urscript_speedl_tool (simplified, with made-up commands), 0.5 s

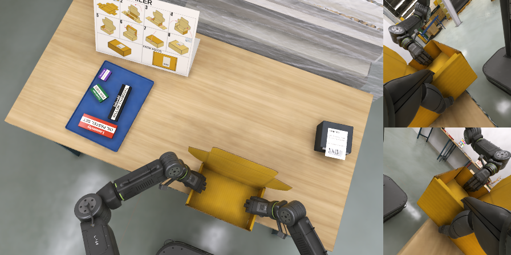R 249 1349 60, 0 100 0, -96 0 27, 7, tips 14 30 105, 17 48 103, 3 51 104, -11 52 101, -24 52 92. L 19 1339 150, -1 100 0, -89 -1 45, 9, tips 13 -34 102, 17 -56 104, 3 -55 103, -11 -56 102, -23 -59 92. Base. Camera 2165, 1 96 28, 100 -1 0

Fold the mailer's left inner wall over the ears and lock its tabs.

right: speedl(in_tool([0.000, -0.001, 0.000, 0.00, 0.00, 0.00]), a=5)
right: rq_move(254)
right: set_thumb([0.000, 0.000, 0.000])
right: set_index([0.000, 0.000, 0.000])
right: set_middle([0.000, 0.000, 0.000])
right: set_ring([0.000, 0.000, 0.000])
right: set_little([0.000, 0.000, 0.000])
left: speedl(in_tool([0.000, -0.001, 0.000, 0.00, 0.00, 0.00]), a=5)
left: rq_move(207)
left: set_thumb([-0.006, 0.051, 0.025])
left: set_index([0.000, -0.024, 0.006])
left: set_middle([0.000, -0.012, 0.000])
left: set_ring([0.000, -0.001, -0.001])
left: set_little([0.000, -0.008, 0.000])
set_base([0.000, 0.000, 0.000])
